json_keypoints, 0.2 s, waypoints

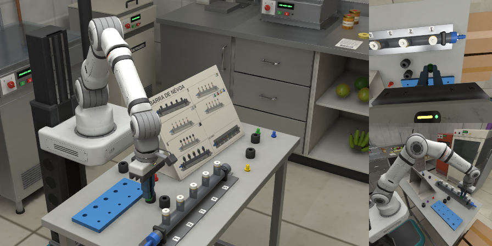R 558 -337 123, -1 0 -100, 0 -100 0, 11. Camera 1303 -1326 987, -47 75 -46, 85 53 -1
{"arm": {"points": [559.0, -337.5, 242.8, 557.9, -321.7, 122.9, 558.0, -352.5, 122.8]}}

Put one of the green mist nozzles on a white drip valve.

{"arm": {"points": [604.3, -345.7, 253.6, 603.8, -331.6, 133.6, 603.9, -359.1, 133.5]}}
